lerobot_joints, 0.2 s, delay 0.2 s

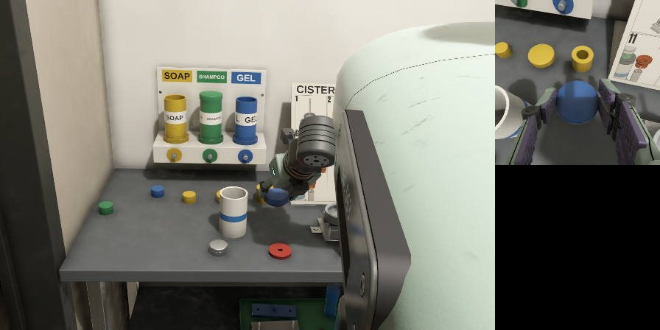R joints 34 92 -80 129 57 -83 -108, 697 255 82, 63 28 -72, 40 -91 0, 55. Torso joints 576. Camera -146 216 518, 90 11 -41, 14 -99 4
{"j1.pos": 33.9, "j2.pos": 92.0, "j3.pos": -79.7, "j4.pos": 129.1, "j5.pos": 56.7, "j6.pos": -82.8, "j7.pos": -107.8, "grip.pos": 45, "t1.pos": 576.3}

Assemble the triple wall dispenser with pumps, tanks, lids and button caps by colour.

{"j1.pos": 27.7, "j2.pos": 97.8, "j3.pos": -71.8, "j4.pos": 115.8, "j5.pos": 65.5, "j6.pos": -84.7, "j7.pos": -114.9, "grip.pos": 36, "t1.pos": 576.3}
